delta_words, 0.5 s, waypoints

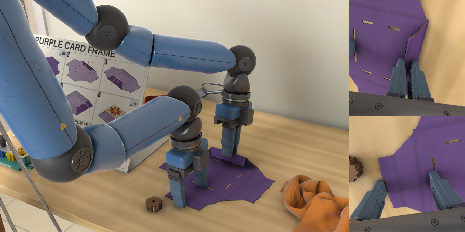R -13 698 945, 1 100 2, 60 -2 80, 74. L 87 679 1075, -15 97 -20, 58 25 77, 11. Base. Camera 710, -3 47 88, 100 7 0

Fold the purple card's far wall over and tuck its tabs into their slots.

R down 6 tipaway 0 open 1 L left 4 down 6 near 7 tipaway 8 tipright 6 close 3 B500500500
